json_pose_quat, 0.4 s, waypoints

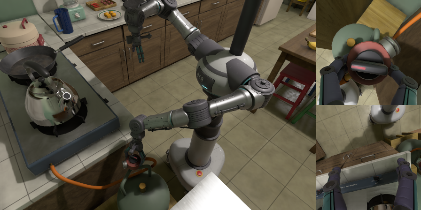R 307 -256 1038, 0 0 -100, 0 100 0, 83, tips 0 -50 96, 8 49 97, -8 49 97. L 484 94 784, 33 31 -89, 69 -73 0, 51, tips 0 32 95, 8 -31 97, -8 -30 97. Camera 577 479 1527, -32 -61 -73, -89 45 1
{"right": {"position": [0.307, -0.256, 1.038], "rotation": [0.000, 0.000, -1.000, 0.000], "gripper": 0.083, "thumb": [0.000, -0.050, 0.096], "index": [0.008, 0.049, 0.097], "middle": [-0.008, 0.049, 0.097]}, "left": {"position": [0.484, 0.094, 0.784], "rotation": [0.086, -0.904, -0.358, -0.216], "gripper": 0.051, "thumb": [0.000, 0.032, 0.095], "index": [0.008, -0.031, 0.097], "middle": [-0.008, -0.030, 0.097]}}

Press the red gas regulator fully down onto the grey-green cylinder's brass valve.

{"right": {"position": [0.307, -0.255, 1.038]}, "left": {"position": [0.483, 0.123, 0.783], "rotation": [0.083, -0.905, -0.359, -0.213], "gripper": 0.036, "thumb": [0.000, -0.009, 0.077], "index": [0.008, 0.006, 0.084], "middle": [-0.008, 0.005, 0.085]}}
